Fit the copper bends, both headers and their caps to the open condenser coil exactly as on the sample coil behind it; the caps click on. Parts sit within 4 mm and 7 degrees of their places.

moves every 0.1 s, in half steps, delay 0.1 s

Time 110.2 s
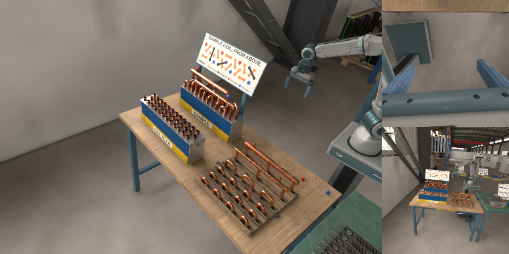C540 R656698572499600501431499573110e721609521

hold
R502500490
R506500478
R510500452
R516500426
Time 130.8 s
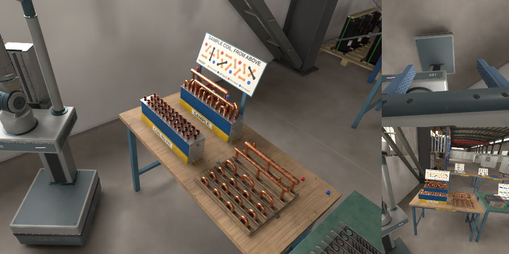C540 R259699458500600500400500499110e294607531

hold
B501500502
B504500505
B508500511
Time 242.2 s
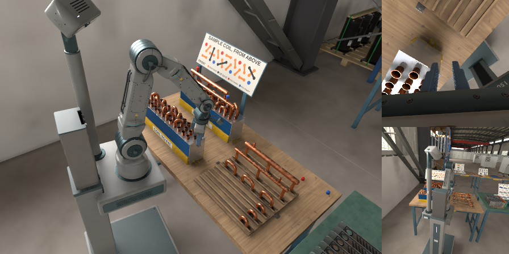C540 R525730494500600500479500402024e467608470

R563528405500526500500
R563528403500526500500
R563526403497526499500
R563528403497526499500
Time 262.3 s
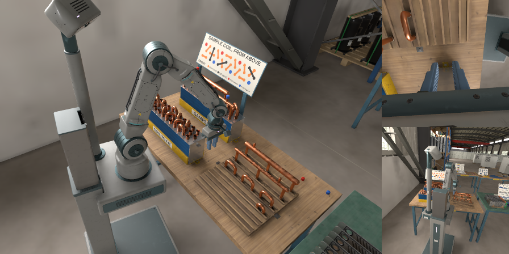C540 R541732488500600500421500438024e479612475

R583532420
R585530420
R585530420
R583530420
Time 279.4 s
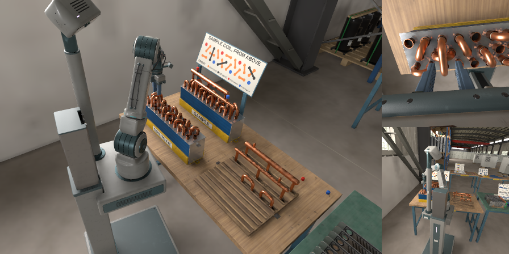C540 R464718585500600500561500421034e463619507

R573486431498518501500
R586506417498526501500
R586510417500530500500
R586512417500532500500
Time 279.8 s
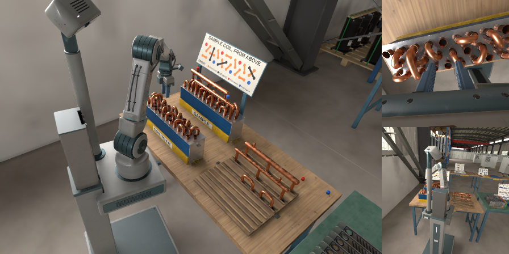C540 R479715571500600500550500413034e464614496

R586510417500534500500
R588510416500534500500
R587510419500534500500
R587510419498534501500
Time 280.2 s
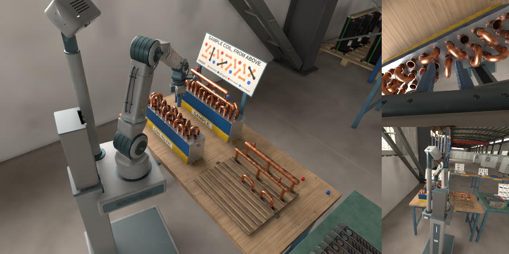C540 R497717554500600501528501404034e465611487

R587510419499534498500
R586512417499534498500
R586512417500534500500
R587514419498534501500
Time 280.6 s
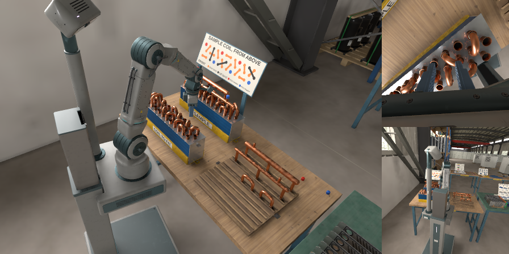C540 R515719537500600500504500400034e468610482

R587518419500534500500
R585522420499534498500
R583528420499534498500
R583534420499534498500
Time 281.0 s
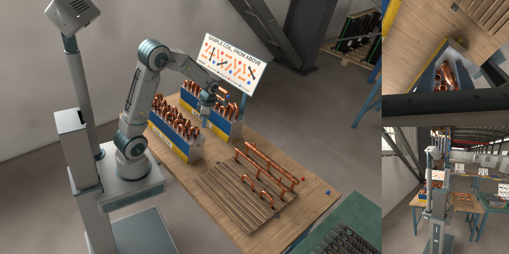C540 R532723520500600500480500402034e474612480

R584536422500534500500
R581536421500534500500
R582538423500534500500
R582538423499534498500
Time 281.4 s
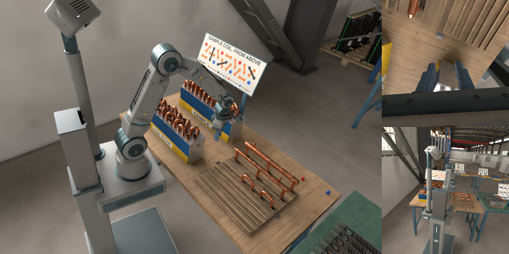C540 R549731504500600500457500410034e484615480

R583538420499532498500
R583538420499532498500
R582538423500534500500
R582538423500534500500
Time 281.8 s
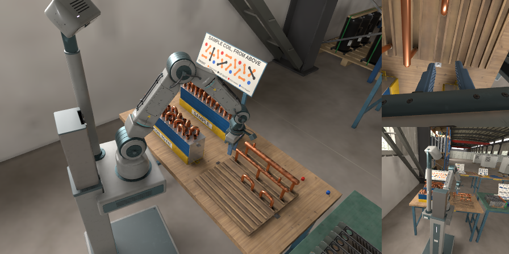C540 R567739488500600500437500422034e498622479

R582540423499530498500
R577550427499522498500
R567562438499516498500
R542574460
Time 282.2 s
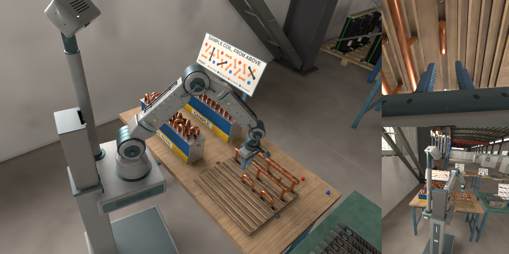C540 R583748473500600500423500436034e513632476

R519576483
R505560496500500500500
R502538499
R500516500
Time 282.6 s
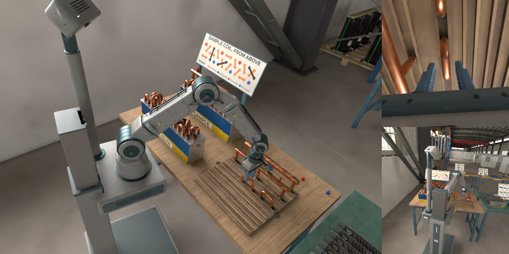C540 R587762469499600500422499438034e522643474

hold
R498500501
hold
R500500500500500500466
hold
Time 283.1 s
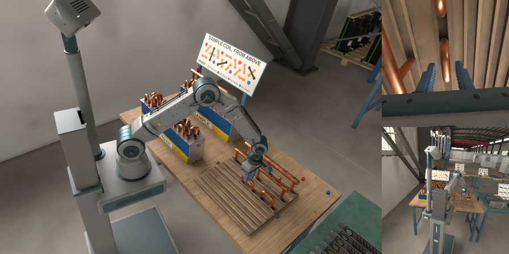C540 R587763469500600500422500438034e523644475

hold
hold
R500496500
R500480500
R497458503
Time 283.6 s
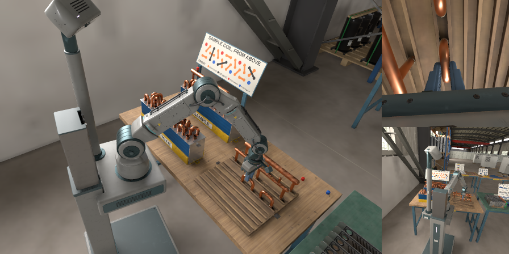C540 R587763469500600500422500438014e523644475

R488428512
R471412523500498500500
R448414542500494500500
R430430559500490500500
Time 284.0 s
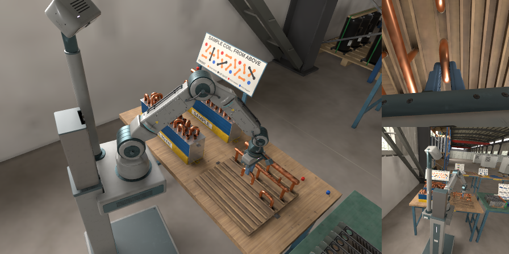C540 R584750472500600500422500438014e516636475

R421440569500488500500
R419442570501488502500
R418442568501488502500
R420444567500488500500
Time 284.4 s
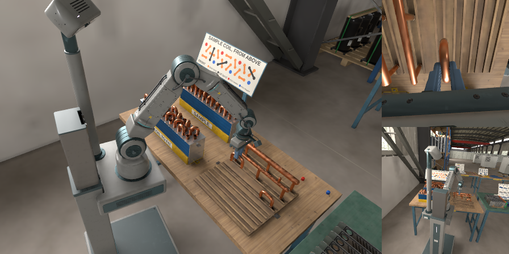C540 R569737485500600500427500432014e500623479

R419444570498488501500
R418444568499488503500
R418444568501486502500
R418444568501486502500
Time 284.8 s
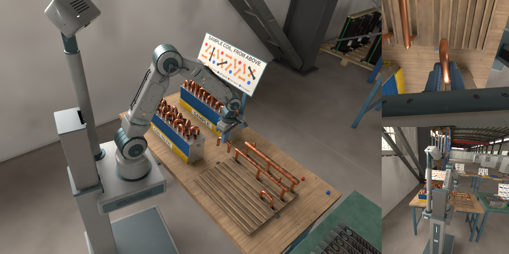C540 R552725499500600500433500426014e484615480

R419444570500488500500
R419448570500488500500
R416456573500488500500
R413468575501488502500
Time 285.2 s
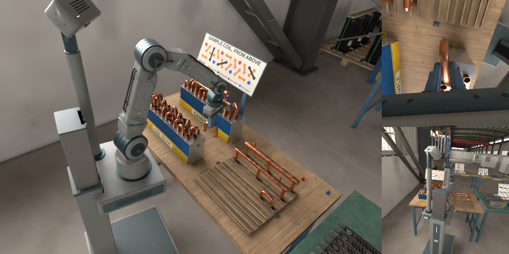C540 R536714513501600500440500420014e469610476

R412480578501488502500
R412490578501486502500
R409496576500486500500
R409498576500488500500
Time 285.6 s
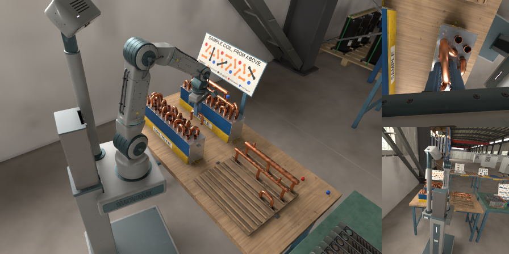C540 R518709528500600500447500415014e462608475

R407500577500488500500
R410500578501488502500
R410500578501486502500
R412500578500488500500
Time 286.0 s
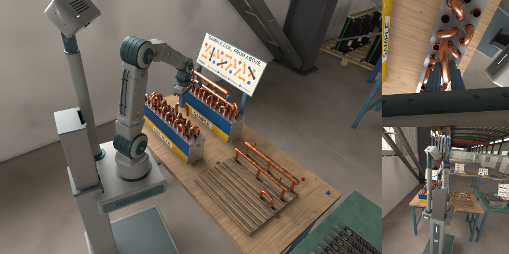C540 R498709544500600500455500411014e459608478

R413504575500490500500
R419514570500492500500
R442536551
R465554530
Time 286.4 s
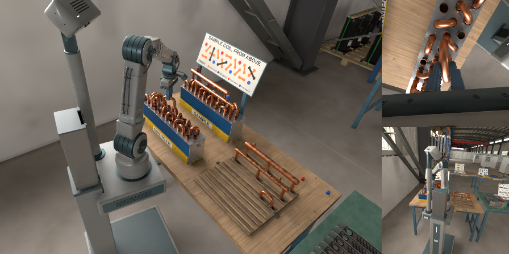C540 R481710559500600499462500408014e459610485

R485552511
R494536502
R500516500
hold
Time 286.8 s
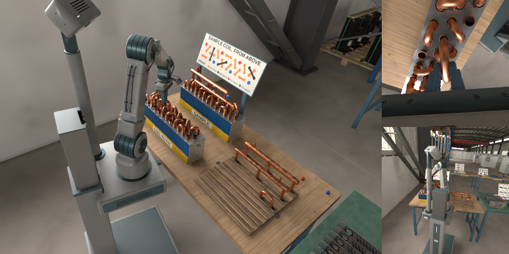C540 R476720564500600500463500407014e460612492

hold
hold
R502506499
R502514499
R499522498
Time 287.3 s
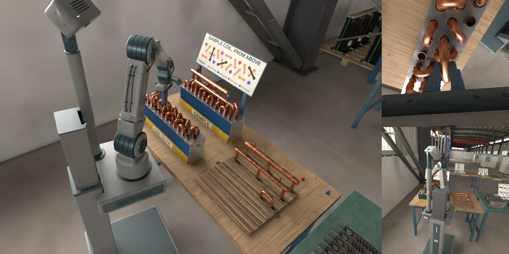C540 R476721564500600500462500407014e460612493

R499524498
R500522500
R502516499
R500510500
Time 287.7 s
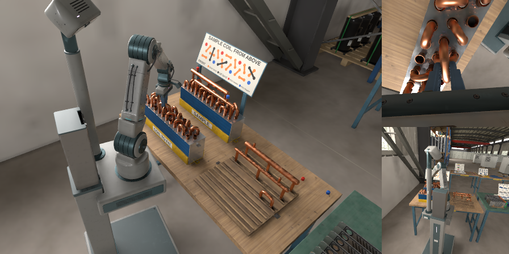C540 R476725564500600500463500407014e461613495

hold
hold
R500500500500500500500
hold
hold
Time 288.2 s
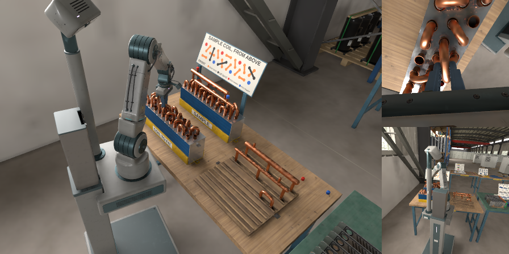C540 R476726564500600500463500407014e462613495

hold
R500500500500500500520
hold
hold
hold
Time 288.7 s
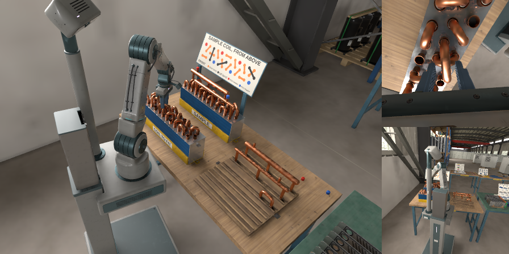C540 R476726564500600500463500407034e462613495

R500494500
R500482500
R503464497
R512444488
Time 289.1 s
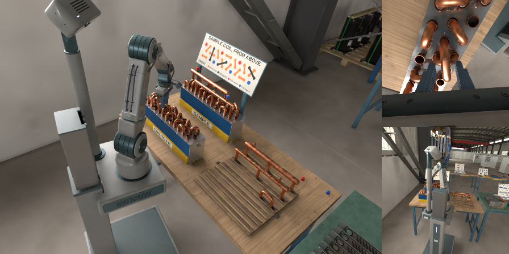C540 R476724564500600500463500407034e461613494

R529440472
R553462451500502500500
R572492434500506500500
R581508426500508500500
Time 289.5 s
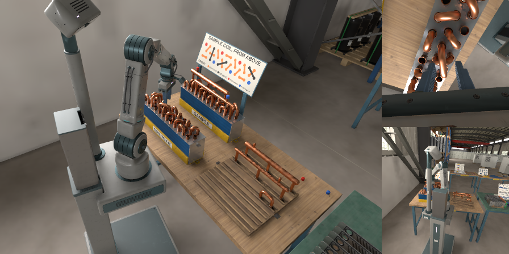C540 R481714558500600500462500407034e460610486

R584514422500510500500
R584514422498510501500
R584514422498510501500
R584514422500510500500
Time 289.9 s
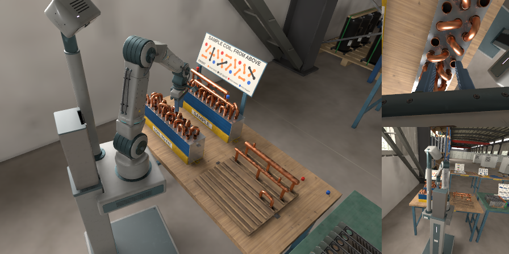C540 R499717543500600500456500410034e461609480

R584516422499512498500
R584516422499512498500
R585518424500510500500
R584518422500510500500
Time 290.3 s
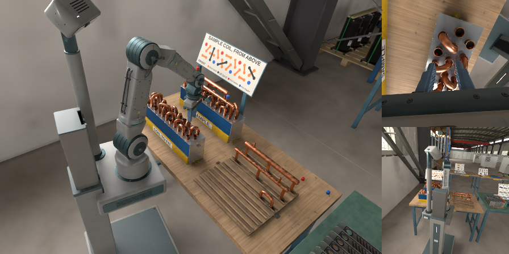C540 R516720527500600500449500414034e465609478

R584520422500512500500
R583524425499512498500
R583526425499510498500
R583526425500510500500
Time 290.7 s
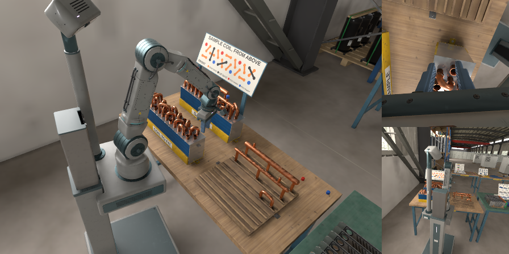C540 R533724511500600500443500418034e473611478

R583526425500510500500
R583528425500510500500
R583528425499510498500
R583528425499512498500
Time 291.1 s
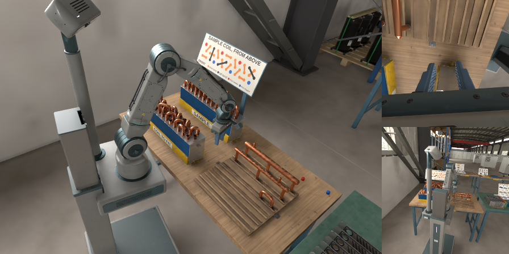C540 R550730496499600500437500422034e485615478

R583528425499512498500
R582528423500510500500
R582528423500510500500
R583528425500510500500
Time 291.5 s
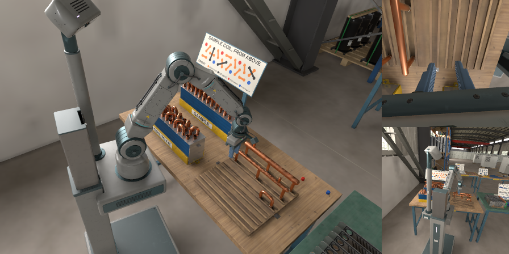C540 R567735480500600500431500427034e499622476

R583526425499510498500
R583526425499510498500
R583528425499512498500
R583528425499510498500
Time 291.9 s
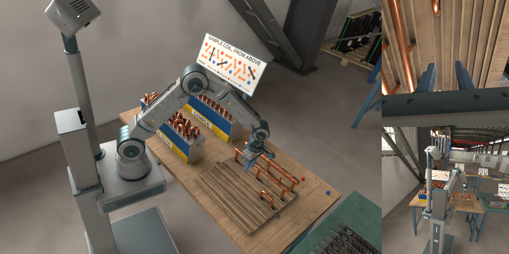C540 R584741465499600500426500432034e513632471

R581534426499508498500
R574544433500506500500
R558560447500504500500
R535572470
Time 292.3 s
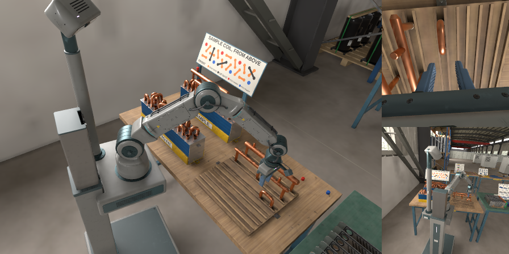C540 R601748450499600500422499437034e526646464

R514570487
R504552498
R500530500
R498512501
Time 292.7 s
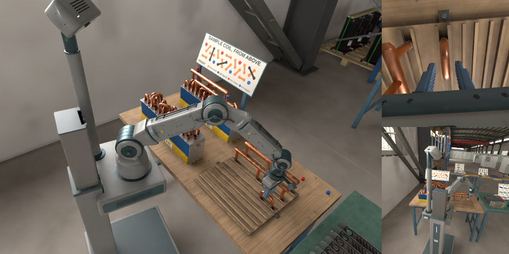C540 R605761445499600500422499438034e533656461

R498504501
hold
hold
R500500500500500500466
hold
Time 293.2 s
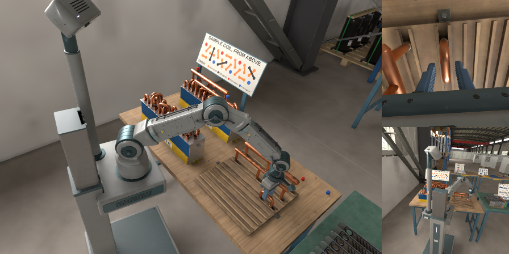C540 R605763446500600500422500438034e533657461

hold
hold
R500494500
R500478500
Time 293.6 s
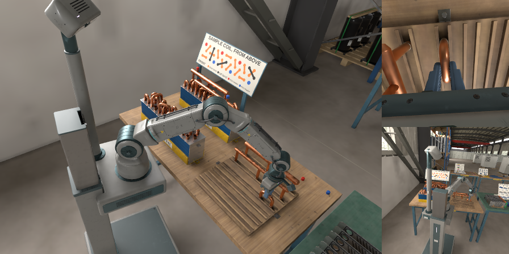C540 R605763446500600500422500438014e533657461

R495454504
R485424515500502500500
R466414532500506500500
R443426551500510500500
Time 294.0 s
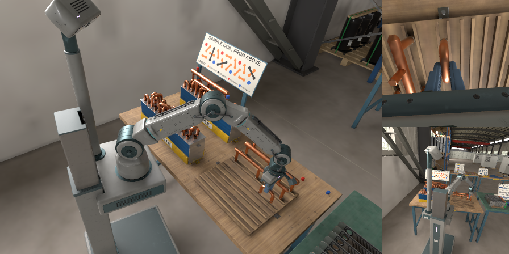C540 R604752447500600500421500439014e530651462

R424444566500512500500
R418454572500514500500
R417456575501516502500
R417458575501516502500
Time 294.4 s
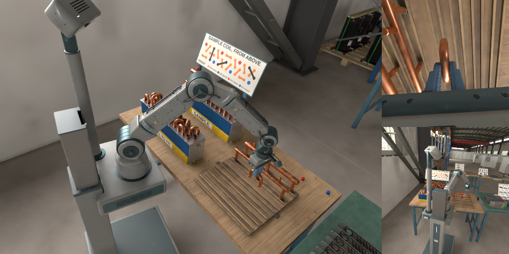C540 R588741461501600500416501446014e517636470

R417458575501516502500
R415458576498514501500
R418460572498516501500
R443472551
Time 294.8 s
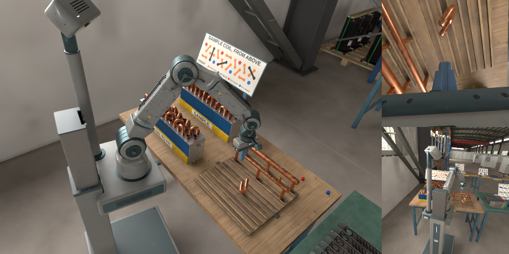C540 R571732476501600500411500455000e501624477

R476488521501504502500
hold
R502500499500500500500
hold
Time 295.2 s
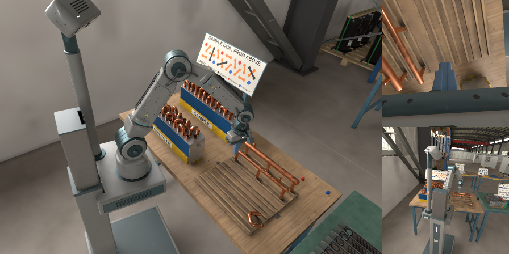C540 R566730481500600500409500458000e494620479

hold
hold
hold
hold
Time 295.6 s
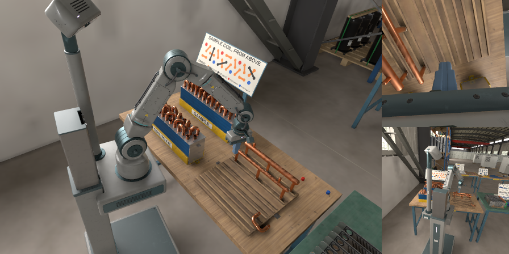C540 R566729481501600500409500458000e494620479

R504506485500496500534
R508512468497492499500
R512514453497480499500
R513516451495470498500
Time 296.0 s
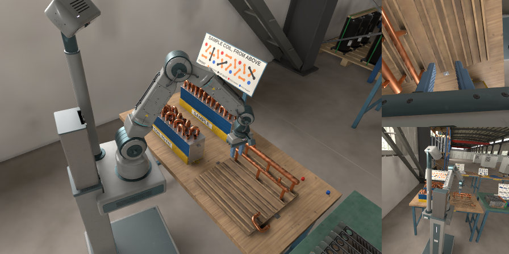C540 R567731477501600499411500455034e495620478

R515516450494464496500
R514516452493460494500
R513514455495460493500
R513514455495460493500
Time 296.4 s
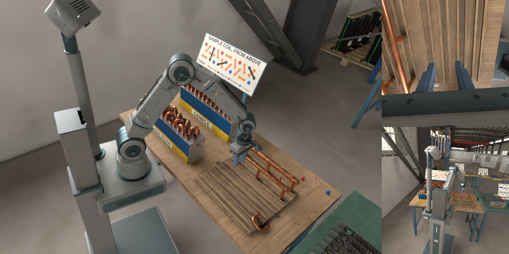C540 R570734467505600495426500433034e498621475

R515514454495462493500
R515514454495462493500
R515514454495460493500
R513514455495460493500
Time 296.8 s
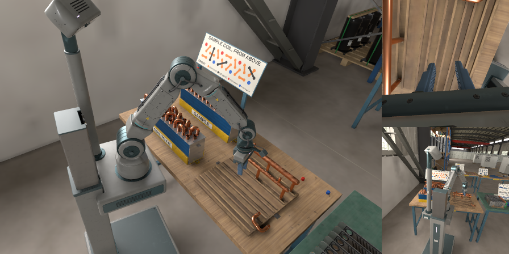C540 R573737457511599494447501415034e500622470

R514514457497460493500
R514514457497462493500
R516514456499462492500
R514514457499460492500
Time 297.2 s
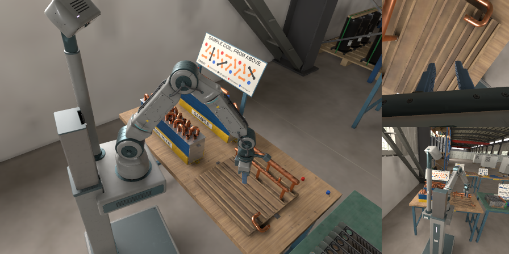C540 R576740448517598495472500404034e502622462

R514514457499460492500
R514514457500460491500
R515514459500462491500
R514514457500462491500
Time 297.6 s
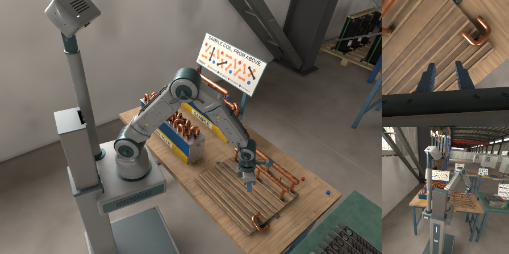C540 R579743440524597500501500400034e503624452

R513514460502460490500
R513514460503460492500
R512514458503460492500
R515514459503460492500
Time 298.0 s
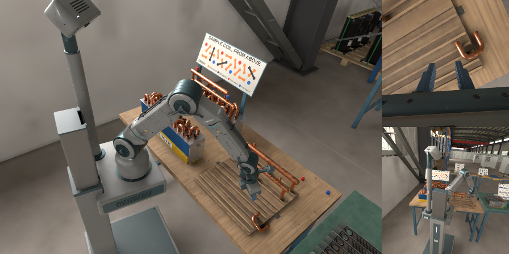C540 R582746431528596508528500404034e503627438

R513514460503460492500
R513514460505462491500
R512514458506466493500
R511514456504472494500
